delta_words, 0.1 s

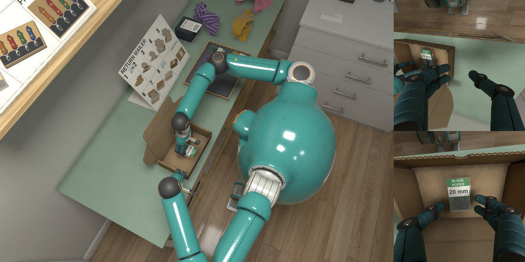R -110 1107 462, 1 100 0, -46 0 -89, 56, tips 0 -37 145, 12 36 146, -12 36 147. L -137 1013 256, -4 95 30, -43 26 -87, 35, tips 0 26 146, 12 -25 147, -12 -25 147. Base. Camera 2032, -5 90 44, 100 5 0

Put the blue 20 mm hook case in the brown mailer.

R right 20 up 34 away 14 tipaway 0 open 3t500498500i500502500m500502500 L right 0 open 1i500500500m500500500 B500500500
